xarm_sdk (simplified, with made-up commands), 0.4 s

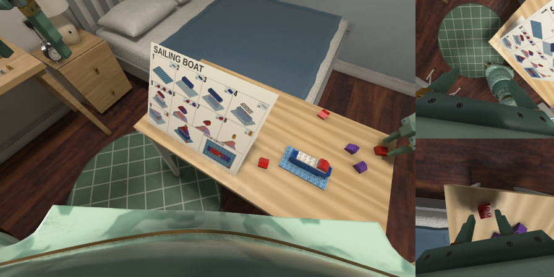R 408 -638 47, -1 0 -100, -98 19 1, 45. L 415 329 379, 0 0 -100, 0 -100 0, 110. Base. Camera 139 -21 561, 47 4 -88, 5 -100 -2
right.set_servo_cartesian([407.6, -637.9, 46.6, 179.6, -0.3, -101.0])
right.set_gripper_position(345)
left.set_servo_cartesian([414.8, 329.0, 379.3, -179.9, 0.0, 0.1])
left.set_gripper_position(850)
base.move(0.0, 0.0, 0.0)

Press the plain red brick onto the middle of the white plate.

right.set_servo_cartesian([407.9, -637.4, 41.0, 179.6, -0.3, -101.0])
left.set_servo_cartesian([414.9, 329.0, 379.3, -180.0, 0.0, 0.1])
base.move(0.0, 0.1, 0.0)
